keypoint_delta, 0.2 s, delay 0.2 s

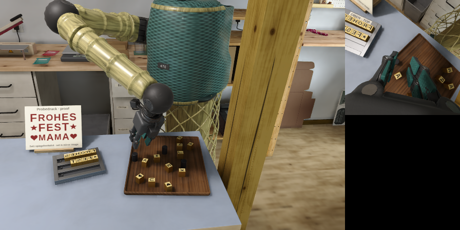R -87 518 792, -27 87 42, 85 1 52, 34. Base. Camera 1460, 2 47 88, 100 -4 0

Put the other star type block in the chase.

R533519503531500531544499498 B500500500
